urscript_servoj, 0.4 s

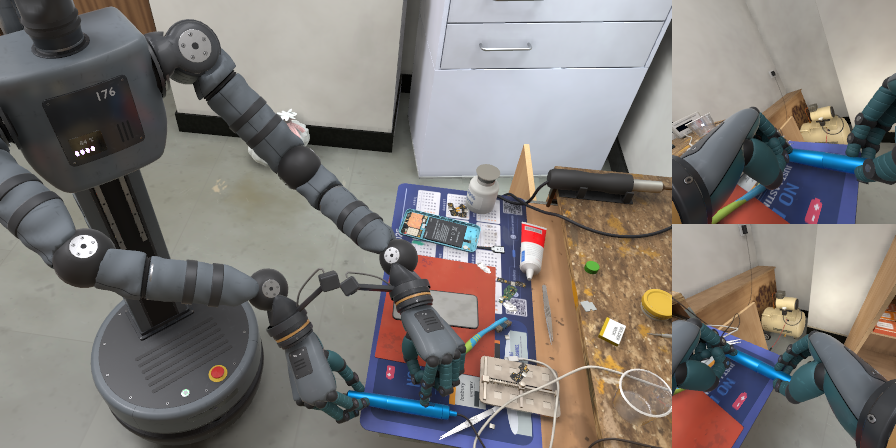R joints 66 -13 -97 44 -161 52 -42, 600 147 21, 37 52 -77, 82 -58 0, 9, tips 14 31 124, 23 55 125, 5 55 125, -10 43 56, -22 42 51. L joints 39 22 -14 50 77 -28 -40, 666 226 33, 47 -32 -82, -85 7 -52, 0, tips 21 -44 80, 18 -46 124, 7 -44 74, -10 -40 67, -22 -39 60. Torso joints 588. Camera 891 -103 820, -56 40 -73, 59 81 0
servoj([1.1578, -0.2270, -1.6977, 0.7604, -2.8127, 0.9107, -0.7369]) # right
rq_move(230) # right
set_thumb([0.014, 0.031, 0.124]) # right
set_index([0.023, 0.055, 0.125]) # right
set_middle([0.005, 0.055, 0.125]) # right
set_ring([-0.010, 0.043, 0.056]) # right
set_little([-0.022, 0.042, 0.051]) # right
servoj([0.6791, 0.3894, -0.2447, 0.8778, 1.3354, -0.4908, -0.7032]) # left
rq_move(255) # left
set_thumb([0.021, -0.044, 0.080]) # left
set_index([0.018, -0.046, 0.124]) # left
set_middle([0.007, -0.044, 0.074]) # left
set_ring([-0.010, -0.040, 0.067]) # left
set_little([-0.022, -0.039, 0.060]) # left
set_torso([0.588])

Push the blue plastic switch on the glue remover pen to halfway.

servoj([1.1546, -0.2302, -1.6992, 0.7529, -2.8114, 0.9060, -0.7387]) # right
rq_move(255) # right
set_thumb([0.012, 0.052, 0.117]) # right
set_index([0.022, 0.049, 0.123]) # right
set_middle([0.005, 0.043, 0.119]) # right
set_ring([-0.011, 0.043, 0.056]) # right
servoj([0.6904, 0.3847, -0.2404, 0.8562, 1.3481, -0.4934, -0.7257]) # left
set_thumb([0.021, -0.045, 0.081]) # left
set_index([0.017, -0.049, 0.125]) # left
